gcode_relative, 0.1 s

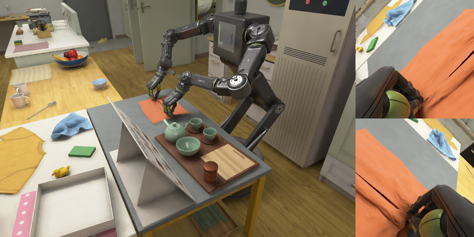R 498 -143 776, 0 1 -100, 98 22 0, 0, tips 18 49 119, 23 58 126, 4 43 124, -13 47 122, -28 49 109. L 488 79 777, -1 1 -100, -99 12 1, 0, tips 16 -43 123, 22 -49 125, 4 -49 126, -12 -47 122, -28 -49 109. Base. Camera 894 1147 1444, -33 -79 -52, -91 41 -3

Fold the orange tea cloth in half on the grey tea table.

T1 G91 G1 X-3.5 Y0.2 Z13.2
T2 G91 G1 X-3.8 Y-0.6 Z13.4
